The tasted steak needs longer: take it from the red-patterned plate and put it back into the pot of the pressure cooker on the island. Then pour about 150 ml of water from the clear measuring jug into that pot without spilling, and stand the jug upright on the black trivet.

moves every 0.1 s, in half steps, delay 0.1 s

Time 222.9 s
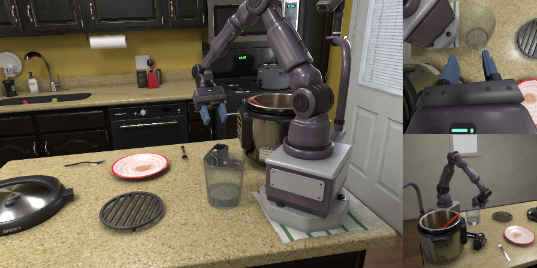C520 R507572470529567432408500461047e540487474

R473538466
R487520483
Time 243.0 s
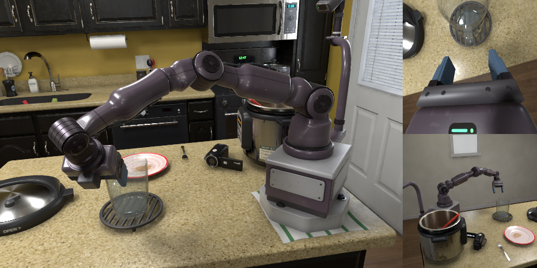C520 R446577398501577564600500499070e502521414

hold
hold
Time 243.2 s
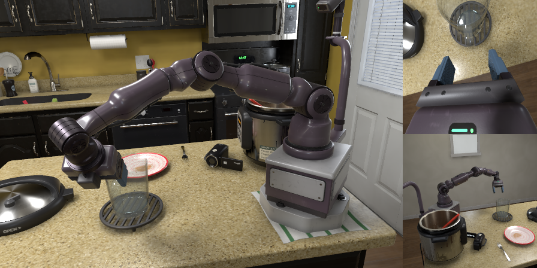C520 R446577398501577564600500499070e502521414

hold
hold
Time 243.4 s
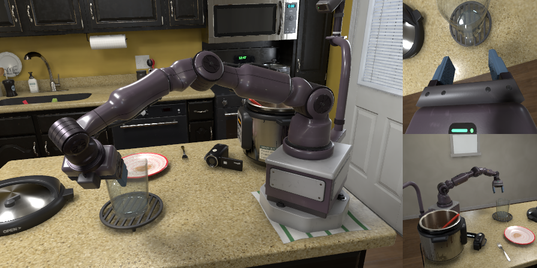C520 R446577398501577564600500499070e502521414

done
